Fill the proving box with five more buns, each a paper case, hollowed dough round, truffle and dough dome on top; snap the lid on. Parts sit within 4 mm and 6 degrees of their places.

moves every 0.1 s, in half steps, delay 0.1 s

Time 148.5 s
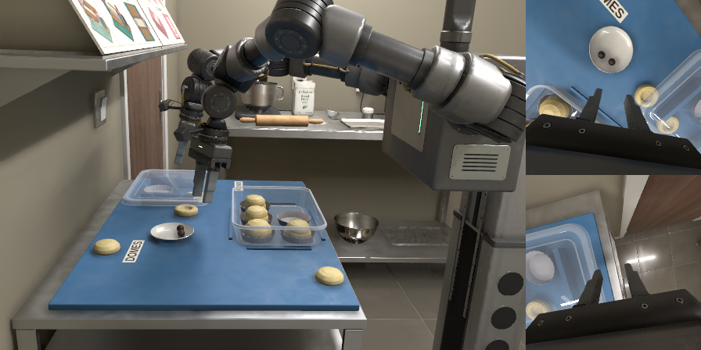C516 R439592593474597498494500600040e509515622 L467588499484598490447500585040e515493464

L434510517497540505500e490542520
L434510517498540508500e489544519
L439510517498540508500e490546520
L443510517499538506500e493542523
L456508512500530504500e495534520
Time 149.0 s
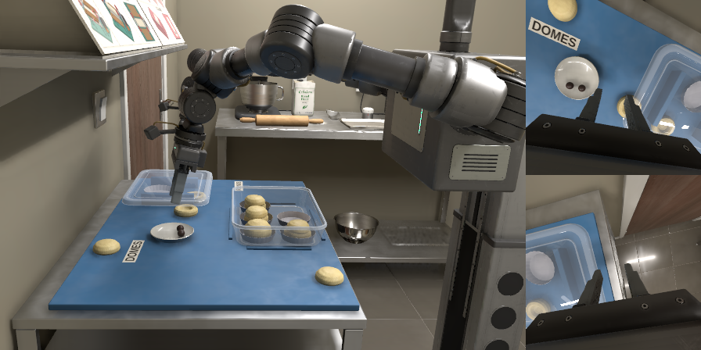C516 R439592593474597499494500600040e509515622 L451591504477597495479500598040e513503470

L470506508500518504500e497522512
L487502505501508503500e498512504
hold
hold
hold
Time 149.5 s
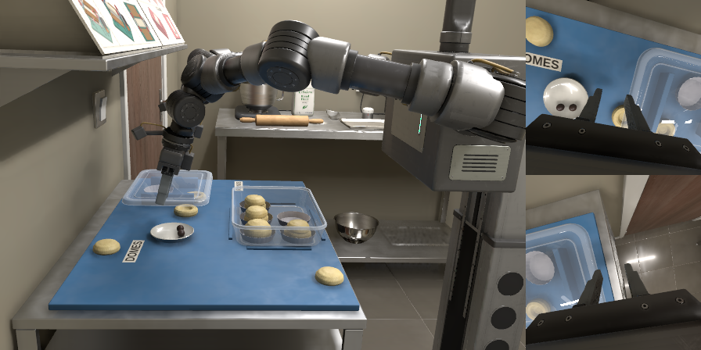C516 R439592593474597498494500600040e509515622 L444592506474597499494500600040e512508473

hold
L500514500
R500504500 L500528500
R501522498 L500534500
R501538498 L499524502
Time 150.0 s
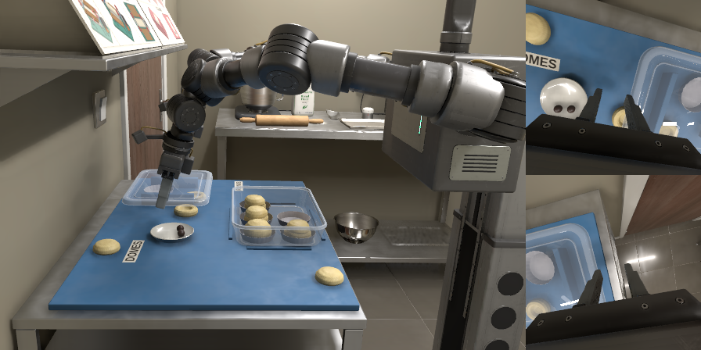C516 R439593593474597498494500600040e509515622 L444595506474597499494500600040e512510473

R501532494 L499512506
R503516490 L499504511
R502502486 L501500512e500512509
R502496487 L501496512e500512509
R502484487 L501486512500502500500
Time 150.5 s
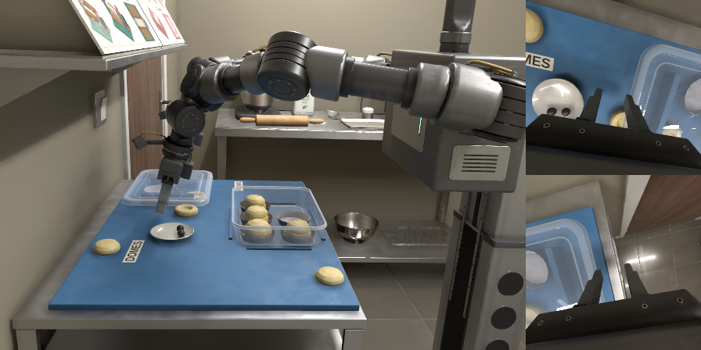C516 R439598592474597499494499600039e509518622 L444598507474597498493500600039e512513475

R501472489 L501474512
R503462488 L504464511
R507460486 L510462507
R524462474e507472508 L524466496
R543468461e514464518 L544470481
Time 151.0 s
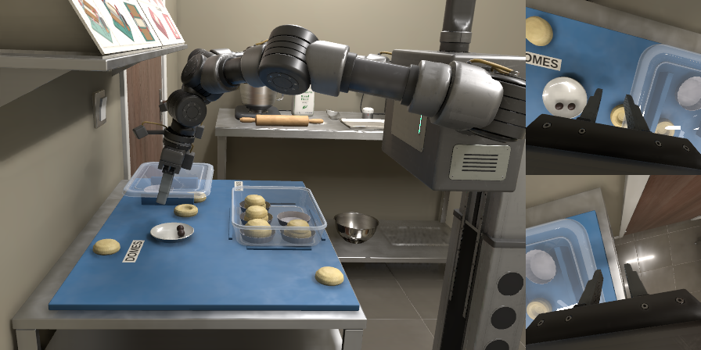C516 R440591591474597500494499600039e509515621 L445591507474597497493502600039e512510475

R569476444e515458519 L570478465
R588482433e515460516 L588480456
R599490428e512472512 L599488450e511456390
R600494426e509470504 L602494449e516460397
R600498426e504468491 L602498449
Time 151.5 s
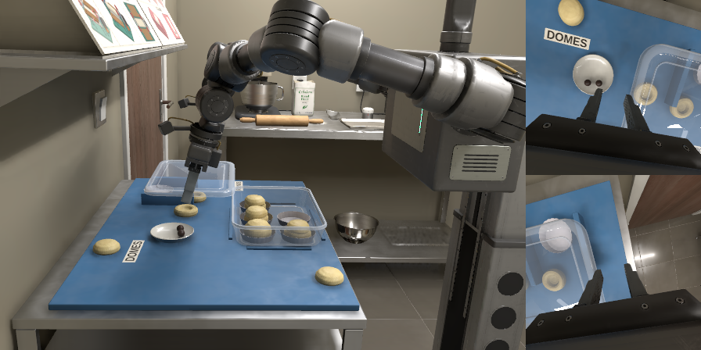C516 R458587580474597501494498600038e512506625 L463587495474596497493502600039e512500453

R600498426e500472482 L600498448
R601500424e497470474 L601498447
R603498425e495464460 L601498447
R603498425e492464452 L603498448
R602498427e488474446 L600498448
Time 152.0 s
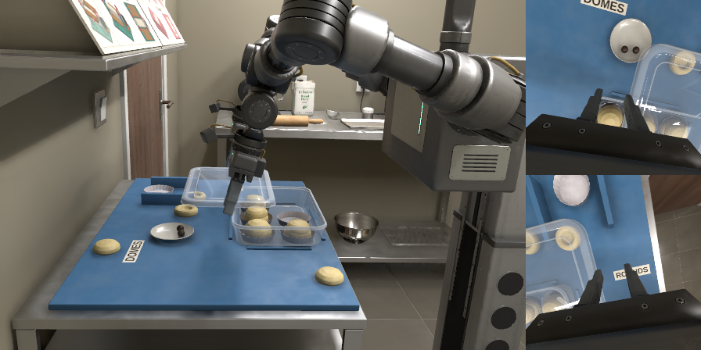C516 R481587565474597501494498600038e512499620 L486587480473596497494502600039e518494431

R600498426e487476436 L600498448
R596498429e493460419 L595498450
R584500436e496458420 L584500459
R567504448 L566504470
R542514465 L540512486
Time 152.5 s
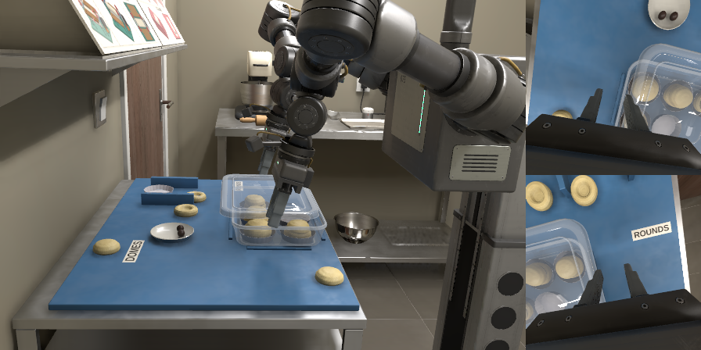C516 R503587551474597501494498600038e510490603 L508587466474596497494502600039e524491417

R521522479 L517522502
R505524489 L504524511
R502522492 L501520512
R500512500 L502510501504500500500
R501502507 L504504491
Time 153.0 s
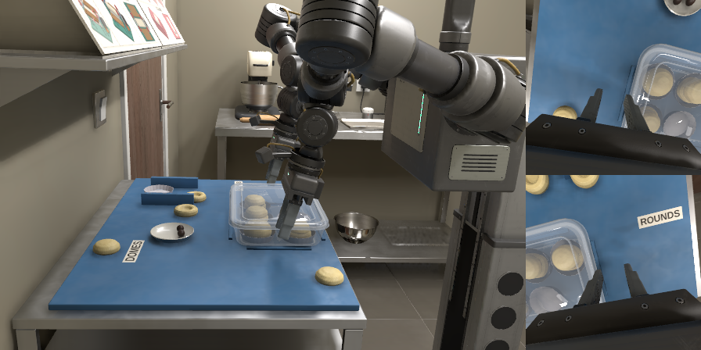C516 R507592549475597500494498600039e508493596 L512592464474597497494502600039e524495414

R500498509 L503500490
hold
hold
L500500500
hold
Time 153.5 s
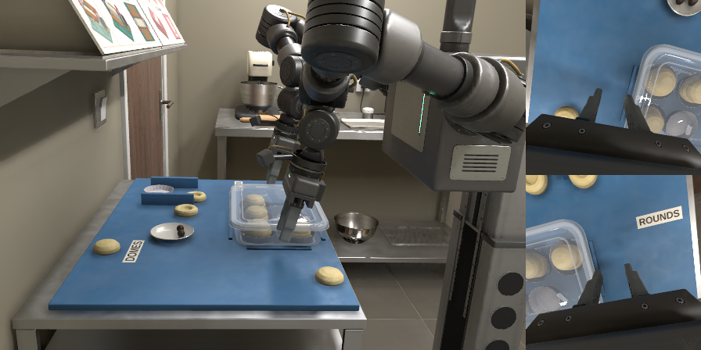C516 R507592550474597499494500600040e508494599 L512592463474597498494500600040e525496411

R502492501 L501494498
R502480501 L500484500
R496472500500498500500 L500474500
R490472497499496497500 L499470502
R471480495500488496500 L500476500
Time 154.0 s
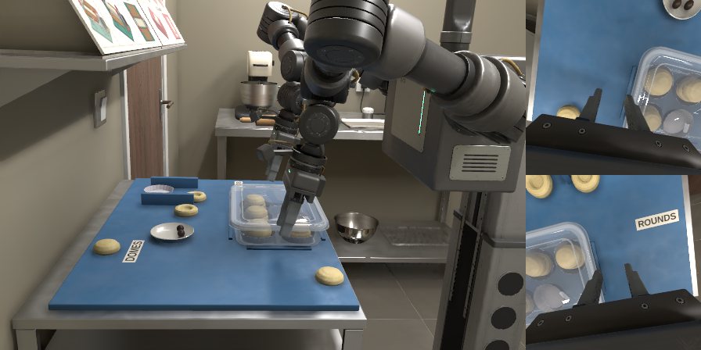C516 R506589550474597498493500600040e509491600 L512589462474597498494500600040e526494411

R449490491502478492500
R426498487503468490525e499514524 L500498500
R412502484502464486500e497516512
R405502485504460487500e494514495
R405500485504458487500e490514475
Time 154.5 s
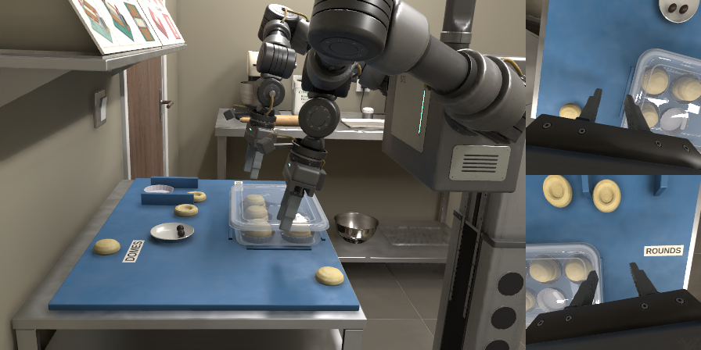C516 R491587547484599495471500596064e509492605 L512587463474597498494500600040e528492411

R406500483506458487500
R404500483506458487500
R405506485508460488500
R409512487509460491500
R423512489508466493500
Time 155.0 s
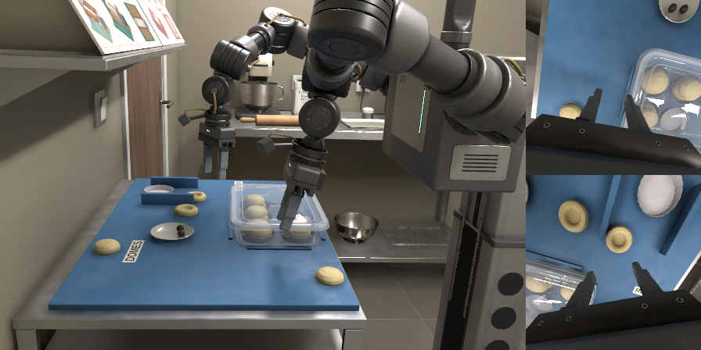C516 R469588544497600497441501581065e506496594 L512587463474597498494500600040e528492411

R446510492504476495500
R470506497503486499500
R488502501
hold
hold
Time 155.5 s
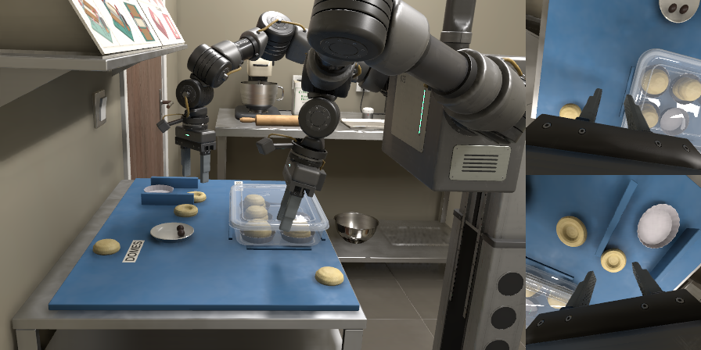C516 R459590542500600500429500571065e505500580 L512587463474597498494500600040e528492411

hold
R499524497
R501550498
R502566501
R499564502
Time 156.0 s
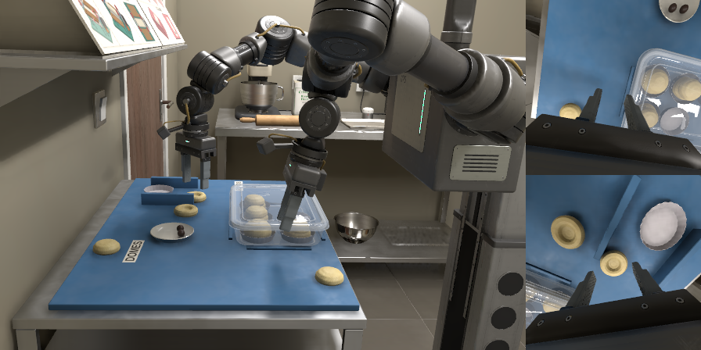C516 R459596542500600500429500571065e504502580 L512587463474597498494500600040e528492411

R499548502
R501532498500500500481
L500498500
L500496500
hold
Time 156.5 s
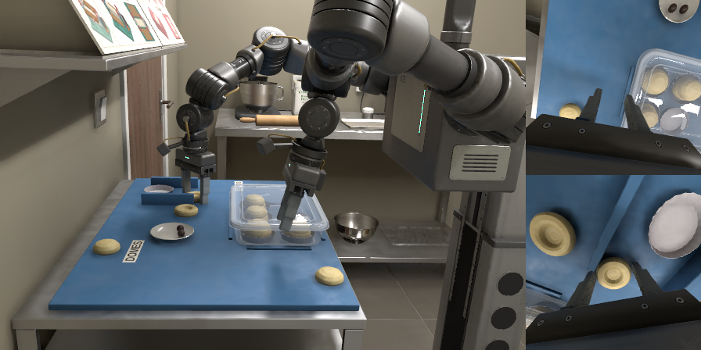C516 R459604542500600500429500571065e503509579 L512587463474597498494500600040e528492411

hold
hold
hold
hold
hold
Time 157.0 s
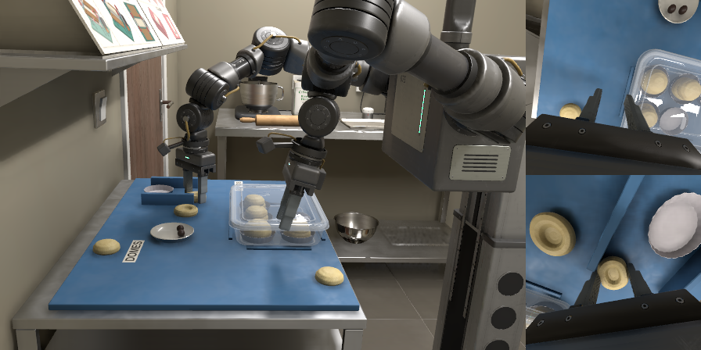C516 R459604542500600500429500571046e503509579 L512586463474597498494500600040e528491411

R504490502
R509480504
R527474509500498500500
R548476516500494500500
R570486525500492500500
R584494529500490500500e510468567
